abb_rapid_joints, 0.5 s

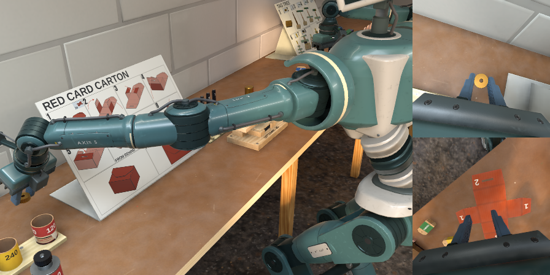R joints 107 69 -97 111 98 -96 48, 409 -331 122, 0 -1 -100, 10 99 -1, 44. L joints 102 84 -108 36 112 -61 -34, 383 812 78, 49 18 -85, 34 -94 0, 29. Torso joints 266. Base. Camera -491 942 613, 70 -54 -47, -62 -78 -4
T_ROB_R: MoveAbsJ [106.7,69.5,-96.9,111.0,98.1,-96.3,47.5], vmax, fine, tool0;
T_ROB_R: g_MoveTo 43.7;
T_ROB_L: MoveAbsJ [102.4,84.5,-107.6,35.8,111.8,-60.8,-33.8], vmax, fine, tool0;
T_ROB_L: g_MoveTo 28.9;
Set_torso [265.7];
Set_base [0.0,0.0,0.0];

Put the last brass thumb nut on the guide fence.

T_ROB_R: MoveAbsJ [106.7,69.5,-96.8,111.0,98.1,-96.4,47.5], vmax, fine, tool0;
T_ROB_L: MoveAbsJ [119.3,109.5,-96.7,69.4,84.5,-76.5,-21.5], vmax, fine, tool0;
T_ROB_L: g_MoveTo 24.8;
Set_torso [264.9];
